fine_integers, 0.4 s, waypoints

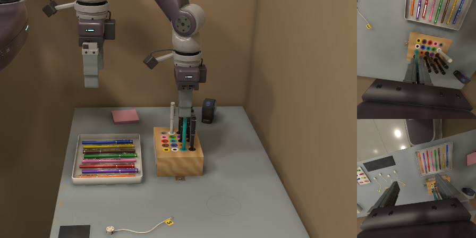R 332 -113 1146, 0 0 -100, 0 100 0, 94. L 537 -30 1018, 1 0 -100, -5 100 0, 10. Camera 446 -1101 1536, 6 89 -45, 100 -5 4
33186,-11296,114556,2,-31396,-3,9400,53685,-3038,101830,-755,31352,-30,953

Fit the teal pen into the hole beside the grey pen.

33196,-11292,114551,2,-31406,5,9400,53701,-2989,101176,-755,31349,-38,0
